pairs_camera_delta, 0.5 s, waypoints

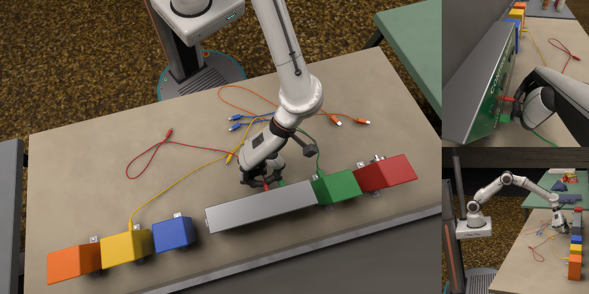R 138 113 654, 34 69 63, -94 23 25, 0, tips 21 59 154, 26 80 156, 10 62 93, -14 58 83, -30 58 75. Base. Camera 1510, -4 -33 -94

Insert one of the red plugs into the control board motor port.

position x=-2 y=-3 z=+3 rotation rx=-0.6 ry=-1.3 rz=-4.1 thumb thumb_x=+8 thumb_y=+26 thumb_z=-17 index index_x=+5 index_y=-25 index_z=-16 middle middle_x=+0 middle_y=+2 middle_z=-5 ring ring_x=+0 ring_y=+2 ring_z=-3 little little_x=-1 little_y=+2 little_z=-3 | base forward=+1 left=+0 turn_left=+0.0
